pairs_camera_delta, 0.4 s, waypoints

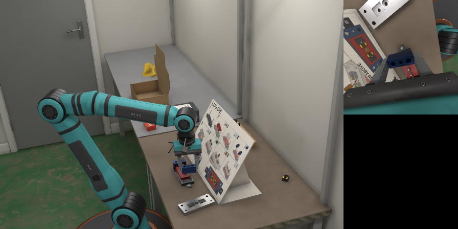R 71 219 1754, 7 89 45, -99 10 -6, 58. Base. Camera 1108, -6 -89 -46

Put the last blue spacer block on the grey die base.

position x=-10 y=-7 z=+28 rotation rx=-0.1 ry=-8.9 rz=-4.3 grip=-10 | base forward=+0 left=+0 turn_left=+0.0
